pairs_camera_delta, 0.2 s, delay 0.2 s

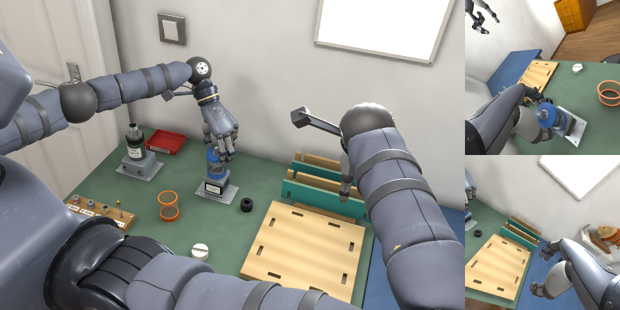R 218 53 758, -2 77 64, 49 -55 67, 56, tips 15 12 124, 24 83 125, 6 82 125, -10 40 66, -21 39 60. L -42 -5 1104, -2 77 64, -60 -52 61, 51, tips 16 -13 125, 24 -79 125, 7 -79 126, -10 -40 66, -21 -39 59. Base. Camera 849, 2 -77 -64

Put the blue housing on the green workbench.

R: position x=-1 y=-1 z=+0 thumb thumb_x=+0 thumb_y=+0 thumb_z=+0 index index_x=+0 index_y=+0 index_z=-1 middle middle_x=+0 middle_y=+0 middle_z=+0 ring ring_x=+0 ring_y=+0 ring_z=+0 little little_x=+0 little_y=+0 little_z=+0 | L: position x=+0 y=-1 z=+1 rotation rx=+0.1 ry=-8.1 rz=-6.8 grip=-20 thumb thumb_x=+3 thumb_y=-47 thumb_z=-15 index index_x=-2 index_y=+23 index_z=-5 middle middle_x=-1 middle_y=+22 middle_z=-8 ring ring_x=+0 ring_y=+0 ring_z=-3 little little_x=+1 little_y=+0 little_z=-3 | base forward=+0 left=+0 turn_left=+0.0
